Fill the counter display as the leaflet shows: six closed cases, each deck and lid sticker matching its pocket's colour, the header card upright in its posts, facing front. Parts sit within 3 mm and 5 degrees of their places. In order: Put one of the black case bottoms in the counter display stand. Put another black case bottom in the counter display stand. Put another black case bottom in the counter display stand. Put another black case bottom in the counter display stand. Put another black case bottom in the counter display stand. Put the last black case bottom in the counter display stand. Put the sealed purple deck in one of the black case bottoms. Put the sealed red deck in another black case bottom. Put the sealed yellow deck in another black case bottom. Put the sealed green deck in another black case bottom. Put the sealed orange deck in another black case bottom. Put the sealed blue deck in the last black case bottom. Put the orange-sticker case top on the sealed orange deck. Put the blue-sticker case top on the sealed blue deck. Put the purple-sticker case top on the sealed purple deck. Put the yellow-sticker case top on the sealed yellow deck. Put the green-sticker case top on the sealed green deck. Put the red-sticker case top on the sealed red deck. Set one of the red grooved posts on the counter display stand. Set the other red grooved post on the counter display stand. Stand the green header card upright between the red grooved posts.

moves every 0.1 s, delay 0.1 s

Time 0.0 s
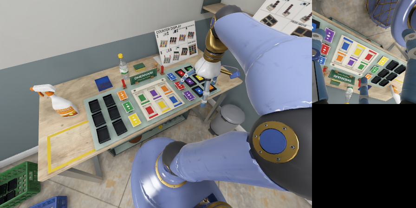C554 R548594341501600500412501453142t500418647i571541647m429541647e541531259

hold
R500497500
R500490500e500491500
R500482500e500482500
R500478500e500478500
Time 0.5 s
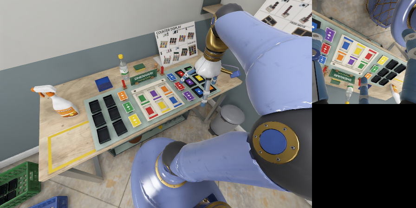C553 R548593341501600500411501453142t500418647i571541647m429541647e541531259

R500475500e500479500
R500477500e500480500
R500482500e500480500
R500489500e500482500
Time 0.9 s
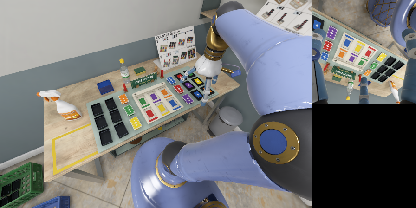C554 R548593341501600500412501453142t500418647i571541647m429541647e541532259

R500496500
hold
hold
hold
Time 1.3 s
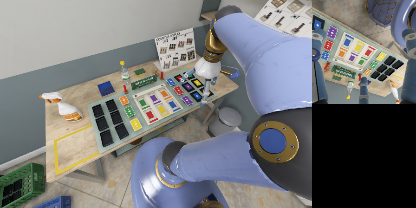C553 R548594341501600500412501453142t500418647i571541647m429541647e541531259

hold
B501497500
B505488500
B511476500
B517464501
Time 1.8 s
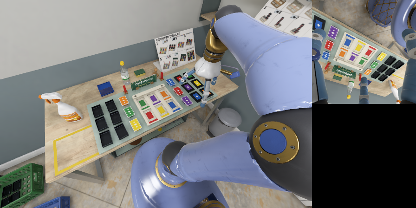C553 R548593341501600501412501453142t500418647i571541647m429541647e541531260

B521454501
B523449501
B523450501
B521453501
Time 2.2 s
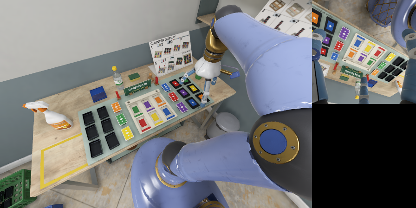C554 R548594341501600500412501453142t500418647i571541647m429541647e543531261

B518460501
B514470500
B508483500
hold
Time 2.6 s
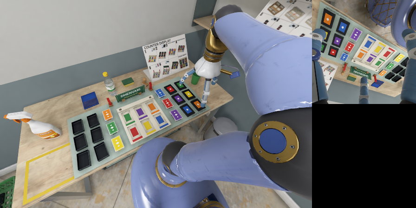C554 R548594341501600500412500453142t500418647i571541647m429541647e541531259

hold
hold
hold
hold
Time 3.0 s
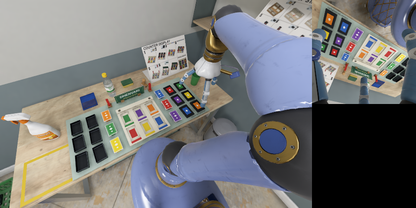C554 R548594341501600500412501453142t500418647i571541647m429541647e541531259

hold
R499500501
R495501503500501500500
R488502508501504499500
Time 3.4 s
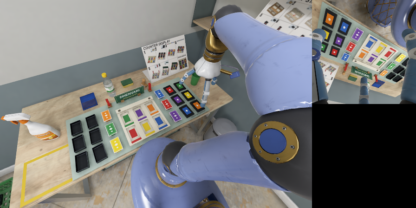C554 R548594341501600500411501454142t500418647i571541647m429541647e541531260

R480503513501507498500e495497510
R471505517501509498500e494496515
R461507521502511499500e490495518
R451510522503513499500e485495520
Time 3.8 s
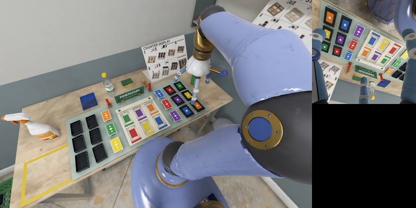C554 R537596348504600502407504464142t500418647i571541647m429541647e537529266

R442514521504515499500e482496522
R434518518504517500500e479496522
R426522513504519501500e475497523
R420526505504520502500
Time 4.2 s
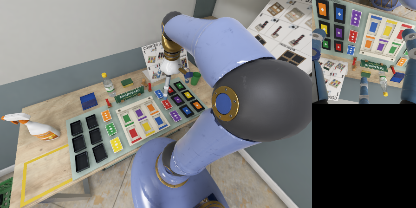C553 R511602357506600506401507488142t500418647i571541647m429541647e527527277

R416530496504521503500
R415534486503522504500
R417538476502523504500
R421540466501523505500
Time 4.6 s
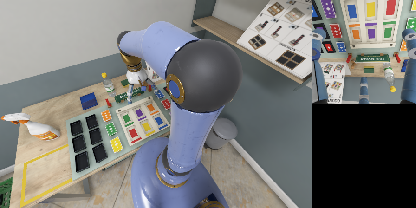C554 R469619352506599509403504526142t500418647i571541647m429541647e511528285

R427542457501523506500
R434543450499523505500
R443541446498521505500
R452540444498521504500
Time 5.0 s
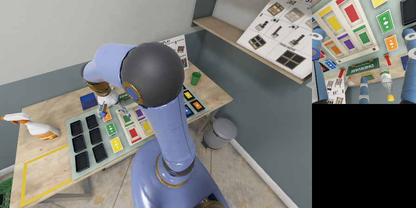C554 R439637331503600507418498557142t500418647i571541647m429541647e494532287

R462537444497520503500
R471534447497518503500
R479529454497515502500
R485524460497512501500
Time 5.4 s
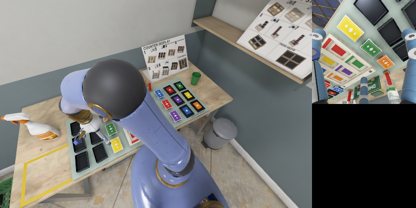C553 R425653308502600503436498577142t500418647i571541647m429541647e481537283

R490518468498510501500
R495512477498507501500
R498507487498504501500
hold
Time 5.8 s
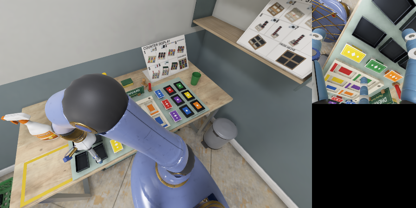C553 R422658298501600501445500584142t500418647i571541647m429541647e477539280

hold
hold
hold
hold
hold
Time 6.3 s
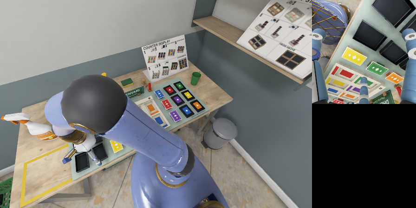C553 R422659298501600500445500584142t500418647i571541647m429541647e477539280

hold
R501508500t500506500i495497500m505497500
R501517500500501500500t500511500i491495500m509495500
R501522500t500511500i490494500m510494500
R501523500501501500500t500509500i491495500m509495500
